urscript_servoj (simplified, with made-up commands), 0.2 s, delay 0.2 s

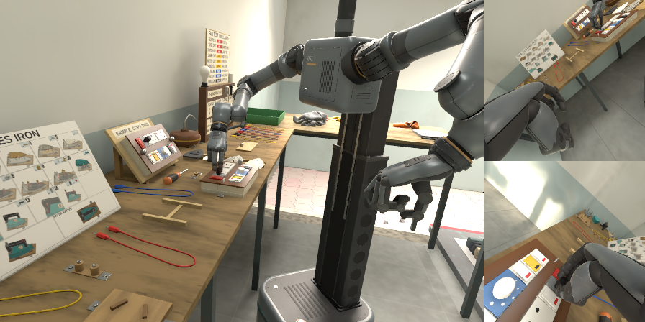R joints 32 59 -64 119 50 -40 5, 469 -72 80, 1 3 -100, 47 88 3, 11, tips 16 30 123, 24 57 124, 6 59 124, -14 43 56. L joints 52 118 -91 87 164 -54 -94, 348 607 201, 0 -1 -100, -77 64 -1, 11, tips 17 -27 108, 26 -66 109, 6 -44 75, -13 -40 67. Torso joints 759. Base. Camera 818 999 463, -36 -88 -30, -93 36 6
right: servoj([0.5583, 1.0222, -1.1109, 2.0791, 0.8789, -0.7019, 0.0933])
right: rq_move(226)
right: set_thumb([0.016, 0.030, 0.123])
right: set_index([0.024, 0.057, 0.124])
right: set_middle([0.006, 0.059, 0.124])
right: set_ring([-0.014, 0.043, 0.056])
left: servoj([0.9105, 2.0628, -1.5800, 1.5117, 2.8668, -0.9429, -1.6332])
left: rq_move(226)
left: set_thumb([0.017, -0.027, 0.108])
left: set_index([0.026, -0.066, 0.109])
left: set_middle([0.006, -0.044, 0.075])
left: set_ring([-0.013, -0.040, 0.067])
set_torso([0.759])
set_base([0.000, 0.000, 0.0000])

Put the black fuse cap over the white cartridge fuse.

right: servoj([0.2201, 0.7066, -0.9562, 2.0874, 0.0267, -1.1496, 0.9469])
right: rq_move(255)
right: set_thumb([0.020, 0.046, 0.118])
right: set_index([0.023, 0.049, 0.122])
right: set_middle([0.006, 0.051, 0.122])
right: set_ring([-0.013, 0.043, 0.056])
left: servoj([0.9109, 2.0615, -1.5792, 1.5108, 2.8652, -0.9427, -1.6316])
set_base([0.000, 0.000, 0.0001])
